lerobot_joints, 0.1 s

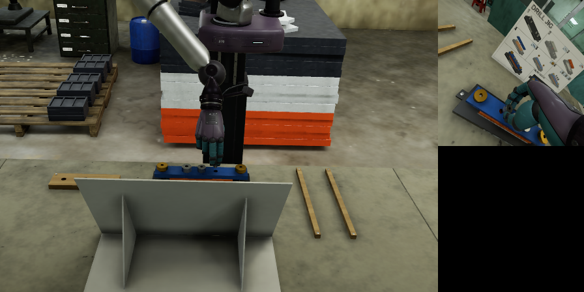R joints 57 82 54 111 37 -40 -93, 534 -47 95, 0 0 -100, 100 0 0, 12, tips 15 32 124, 23 60 125, 6 59 125, -10 43 56, -22 42 51. Torso joints 863. Base. Camera 1648 -75 771, -87 3 -49, 1 100 4
{"j1.pos": 56.6, "j2.pos": 81.8, "j3.pos": 54.3, "j4.pos": 111.0, "j5.pos": 36.6, "j6.pos": -40.3, "j7.pos": -92.7, "grip.pos": 13, "thumb_x.pos": 15.1, "thumb_y.pos": 32.2, "thumb_z.pos": 123.9, "index_x.pos": 23.2, "index_y.pos": 60.0, "index_z.pos": 124.7, "middle_x.pos": 6.2, "middle_y.pos": 59.0, "middle_z.pos": 125.3, "ring_x.pos": -10.3, "ring_y.pos": 42.6, "ring_z.pos": 55.6, "little_x.pos": -21.9, "little_y.pos": 41.6, "little_z.pos": 51.0, "t1.pos": 863.5, "forward.pos": 0.0, "left.pos": 0.0, "turn_left.pos": 0.0}

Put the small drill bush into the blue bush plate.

{"j1.pos": 56.2, "j2.pos": 83.1, "j3.pos": 53.9, "j4.pos": 110.5, "j5.pos": 35.0, "j6.pos": -40.7, "j7.pos": -91.9, "grip.pos": 0, "thumb_x.pos": 15.1, "thumb_y.pos": 44.1, "thumb_z.pos": 120.2, "index_x.pos": 22.7, "index_y.pos": 54.9, "index_z.pos": 123.1, "middle_x.pos": 5.9, "middle_y.pos": 52.7, "middle_z.pos": 122.6, "ring_x.pos": -10.4, "ring_y.pos": 42.9, "ring_z.pos": 55.2, "little_x.pos": -21.3, "little_y.pos": 41.2, "little_z.pos": 51.4, "t1.pos": 863.5, "forward.pos": -0.1, "left.pos": 0.0, "turn_left.pos": 0.0}
